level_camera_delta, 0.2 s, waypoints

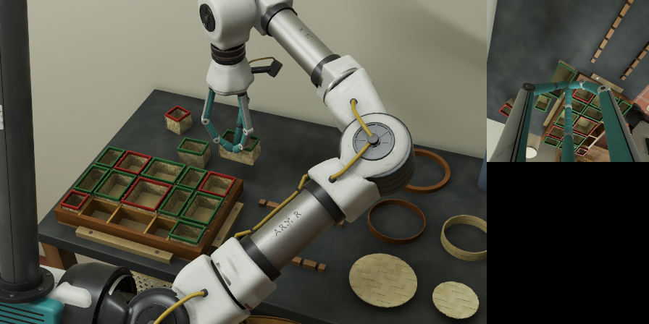R -51 823 984, 0 100 0, -42 0 -91, 0, tips 0 -6 199, 4 4 199, -5 4 199. Base. Camera 920, -3 66 75, 100 4 0

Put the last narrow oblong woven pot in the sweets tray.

R414491435500500500510t500514495i485489492m516489492 B500500500
